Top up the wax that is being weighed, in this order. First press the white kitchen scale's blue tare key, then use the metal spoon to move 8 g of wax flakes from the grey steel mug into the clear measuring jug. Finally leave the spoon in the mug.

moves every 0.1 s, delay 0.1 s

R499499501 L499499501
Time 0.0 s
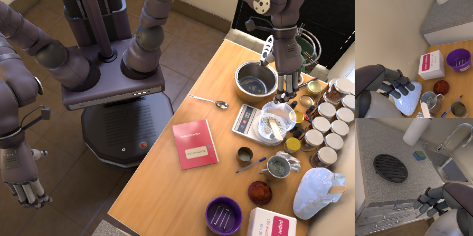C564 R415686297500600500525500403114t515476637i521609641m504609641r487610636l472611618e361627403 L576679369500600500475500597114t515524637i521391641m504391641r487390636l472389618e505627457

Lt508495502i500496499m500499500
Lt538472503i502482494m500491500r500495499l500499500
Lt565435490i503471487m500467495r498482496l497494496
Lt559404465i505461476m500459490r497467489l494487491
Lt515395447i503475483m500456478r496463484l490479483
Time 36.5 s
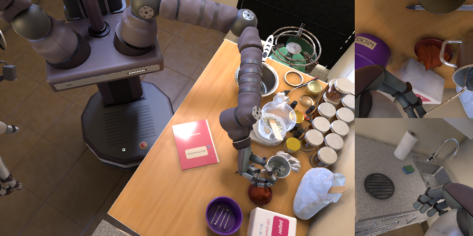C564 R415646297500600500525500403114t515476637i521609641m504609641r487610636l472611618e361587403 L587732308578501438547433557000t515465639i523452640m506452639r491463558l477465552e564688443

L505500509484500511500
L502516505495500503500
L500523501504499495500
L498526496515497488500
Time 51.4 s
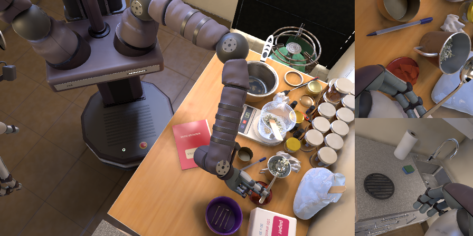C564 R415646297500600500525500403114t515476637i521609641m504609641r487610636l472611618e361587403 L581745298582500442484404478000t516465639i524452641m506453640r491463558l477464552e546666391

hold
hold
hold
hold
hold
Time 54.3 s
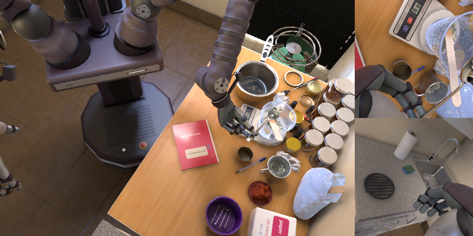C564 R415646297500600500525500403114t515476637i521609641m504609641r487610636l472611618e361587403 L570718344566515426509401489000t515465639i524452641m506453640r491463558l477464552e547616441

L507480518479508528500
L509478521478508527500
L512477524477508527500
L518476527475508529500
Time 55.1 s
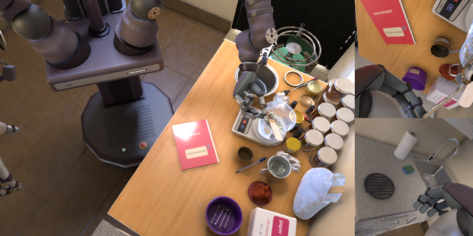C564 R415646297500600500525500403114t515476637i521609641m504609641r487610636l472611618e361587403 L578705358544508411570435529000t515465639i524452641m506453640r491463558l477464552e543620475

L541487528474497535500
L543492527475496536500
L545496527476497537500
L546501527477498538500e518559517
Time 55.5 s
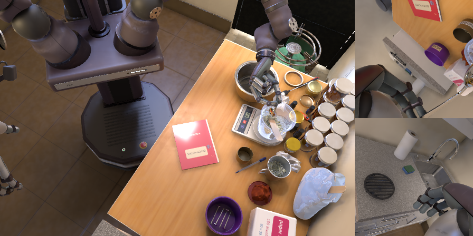C564 R416646297500600500525500403114t515476637i521609641m504609641r487610636l472611618e361587403 L591700367545501411587478544000t514465639i524453640m505452640r491463558l477464552e549634483

L544504525479499536500e517559512
L537506521483499530500
L526506516488499522500
L514504509493499512500
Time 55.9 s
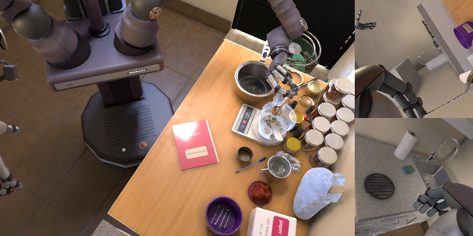C564 R416646297500600500525500403114t515476637i521609641m504609641r487610636l472611618e361587403 L605702375546500411586523545000t514465639i523453640m505451640r491463558l477464552e554651486

hold
hold
L499499500499500500500
hold
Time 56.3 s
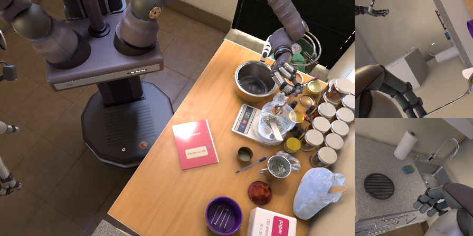C564 R415646297500600500525500403114t515476637i521609641m504609641r487610636l472611618e361587403 L608703376547500411584531544000t514465639i523453640m505451640r491463558l477464552e554653486

hold
L499498501
hold
hold
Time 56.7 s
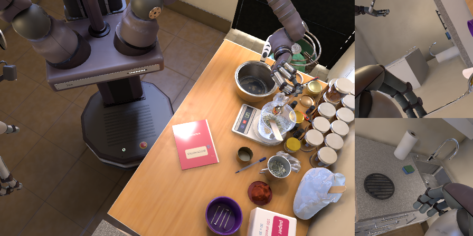C564 R416646297500600500525500403114t515476637i521609641m504609641r487610636l472611618e361587403 L608703376546499411584531544000t514465639i523453640m505451640r491463558l477464552e554654486

Lt502485494i498508496m500508496
hold
hold
hold
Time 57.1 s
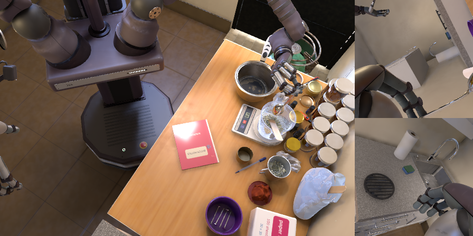C564 R416646297500600500525500403114t515476637i521609641m504609641r487610636l472611618e361587403 L608702376546499411584531544000t514465639i524454640m506451640r491463558l477464552e554654486

hold
hold
hold
hold
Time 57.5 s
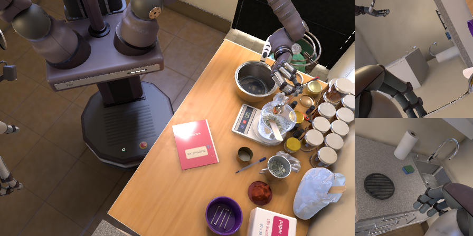C564 R416646297500600500525500403114t515476637i521609641m504609641r487610636l472611618e361587403 L608702376546499411584531544000t514465639i524454640m506451640r491463558l477464552e554654486

hold
hold
hold
hold
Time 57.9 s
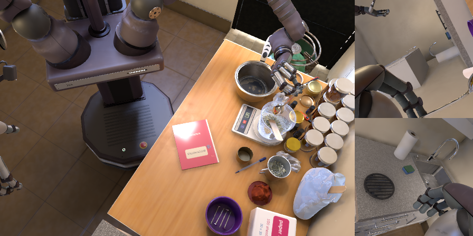C564 R416646297500600500525500403114t515476637i521609641m504609641r487610636l472611618e361587403 L608703376546499411584531544000t514465639i524454640m506451640r491463558l477464552e554654486

hold
hold
hold
Lt503484495i498507497m500509496
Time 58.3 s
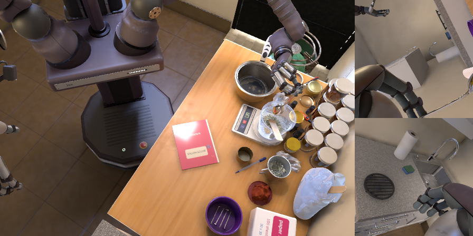C564 R416646297500600500525500403114t515476637i521609641m504609641r487610636l472611618e361587403 L608703376546499411584531544000t514465639i524454640m506451640r491463558l477464552e554654486

hold
L496490498502502497500
L492476494505505493500
L485456487509509485500
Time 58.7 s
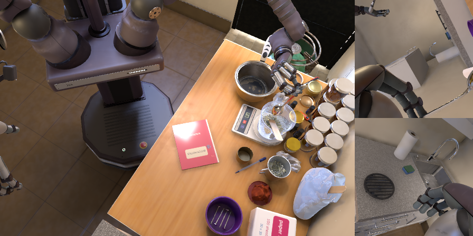C564 R416646297500600500525500403114t515476637i521609641m504609641r487610636l472611618e361587403 L608701376546499411585530543000t515465639i524453640m506452640r491463558l477464552e554651486

L477440479513512478500e485433479
L471439465516511472500e480426471
L468450449517506470500e479431465
L468471430517499470500e483444459
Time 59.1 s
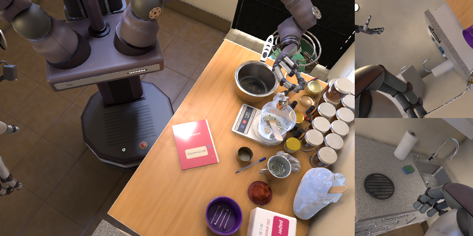C564 R415646297500600500525500403114t515476637i521609641m504609641r487610636l472611618e361587403 L600684368535503406594502535000t515465639i524453640m506452640r491463558l477464552e548628477

L469489414516492470500e490460455
L471502405515488469500e498475450
L472509402514486469500e504487444
L475518408514485471500e510500440
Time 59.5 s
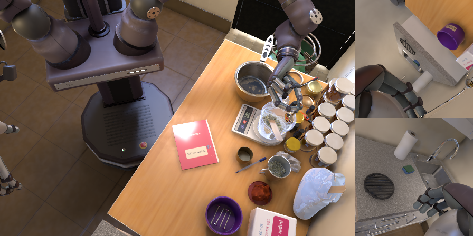C564 R416646297500600500525500403114t515476637i521609641m504609641r487610636l472611618e361587403 L591681340544505410585463539000t515465639i524453640m506452640r491463558l477464552e547618462

L478530418513484474500e516513437
L484545434512482478500
L488563451511480482500
L492574466509480487500
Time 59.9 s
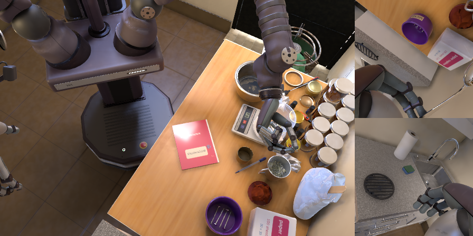C564 R415646297500600500525500403114t515476637i521609641m504609641r487610636l472611618e361587403 L586691314560502420562436545000t515465639i524453641m506453640r491463558l477464552e554626443

L495579477508481490500
L498574485505484493500e523578468
L500568493502489497500e516571479
L501559500499493500500e511561491
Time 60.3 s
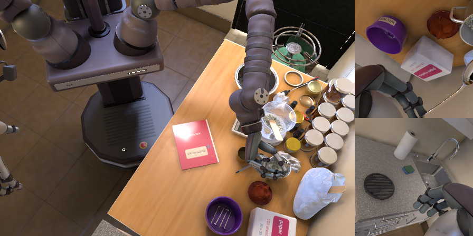C564 R416646297500600500525500403114t515476637i521609641m504609641r487610636l472611618e361587403 L586715306575499434544426551000t515465639i524452641m506453640r491463558l477464552e562651432

L502550504498497502500
L503540506498499502500
L503533506
L503527505500499500500
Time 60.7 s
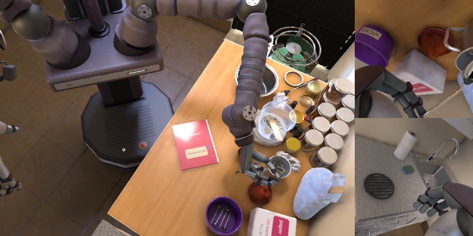C564 R415646297500600500525500403114t515476637i521609641m504609641r487610636l472611618e361587403 L587731307578499437543427554000t515465639i524452641m506453640r491463558l477464552e564666433

L501522503502499498500
L500519500505497496500
L499518497509496493500
L499515495511495492500
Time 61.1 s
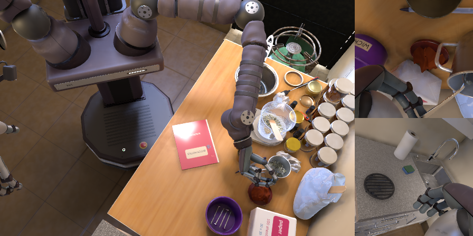C564 R416646297500600500525500403114t515476637i521609641m504609641r487610636l472611618e361587403 L588739308579499439540425552000t515465639i524453641m506453640r491463558l477464552e564671430

L499512495511495492500
L500507497508496494500
hold
hold
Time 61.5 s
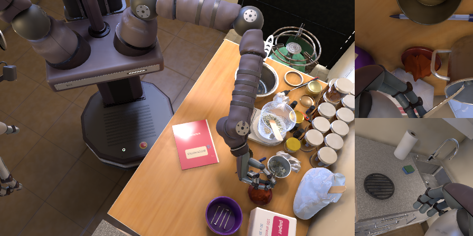C564 R415646297500600500525500403114t515476637i521609641m504609641r487610636l472611618e361587403 L588743306582499442531416545000t515465639i524452641m506453640r491463558l477464552e562670422

hold
hold
hold
hold
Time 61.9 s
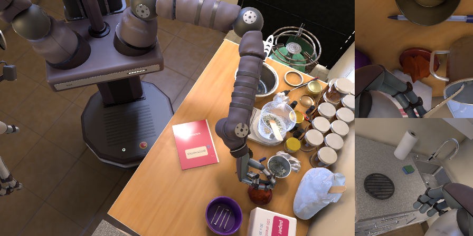C564 R415646297500600500525500403114t515476637i521609641m504609641r487610636l472611618e361587403 L588743306582499443530416545000t515465639i524452641m506453640r491463558l477464552e562670422

hold
L498499500
hold
Lt501485495m499508495
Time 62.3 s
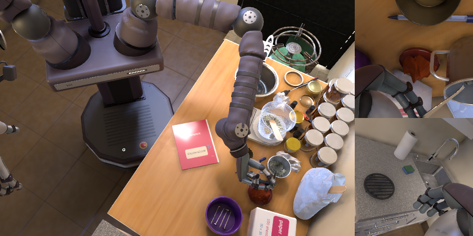C564 R415646297500600500525500403114t515476637i521609641m504609641r487610636l472611618e361587403 L588743306582499443530416545000t515465639i524452641m506453640r491463558l477464552e562670422

L499499501
hold
hold
hold
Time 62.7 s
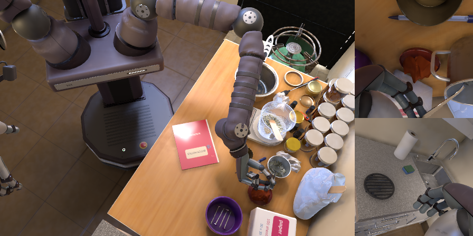C564 R415646297500600500525500403114t515476637i521609641m504609641r487610636l472611618e361587403 L588743306582499443530416545000t515465639i524453641m506453640r491463558l477464552e562670422

hold
hold
hold
Lm500507496
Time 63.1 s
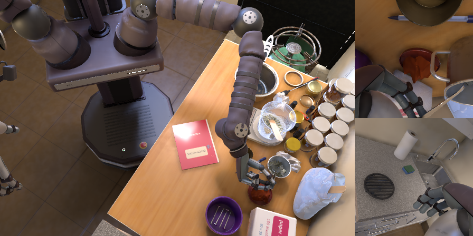C564 R415646297500600500525500403114t515476637i521609641m504609641r487610636l472611618e361587403 L588743306582499443530416545000t515465639i524453641m506453640r491463558l477464552e562670422

hold
hold
hold
Lt500488496i498507497m499506497
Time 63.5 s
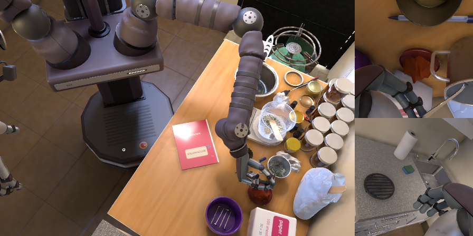C564 R415646297500600500525500403114t515476637i521609641m504609641r487610636l472611618e361587403 L588743306582499443530416545000t515465639i524453641m506453640r491463558l477464552e562670422

Lt500495499i499503499m500502499
Lt500501500i500499500m500499500
Lt500503500i500497500m500497500
Lt500504500i500495500m500495500
